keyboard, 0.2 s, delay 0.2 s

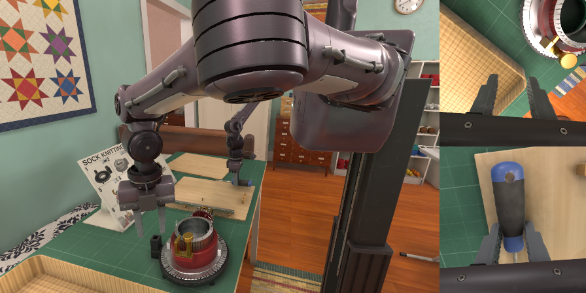R 86 524 1011, 5 100 -2, -30 -1 -95, 28. L -155 341 426, 0 100 1, 95 0 32, 36. Base. Camera 560, 0 32 95, 100 0 0

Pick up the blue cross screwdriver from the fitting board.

R> a31 r19 s29 k7 e10 l2 x28 L> d6 r6 w32 i4 q14 l1 z19
